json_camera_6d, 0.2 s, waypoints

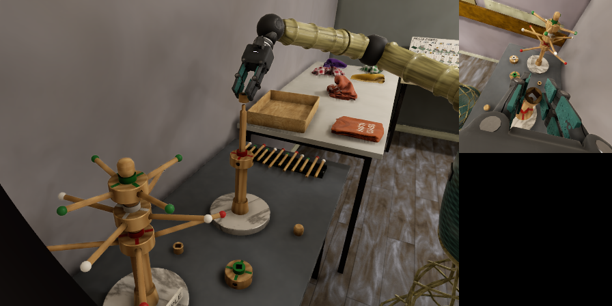R 43 -185 964, -37 89 -26, -88 -24 42, 30. Camera 756, 2 -88 -47
{"arm": {"position": [0.043, -0.185, 0.964], "rotation": [-0.312, -0.386, -0.868, -0.876, -0.239, 0.420], "gripper": 0.030}}

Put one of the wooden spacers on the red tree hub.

{"arm": {"position": [0.043, -0.172, 0.971], "rotation": [-0.312, -0.386, -0.868, -0.876, -0.238, 0.420], "gripper": 0.000}}
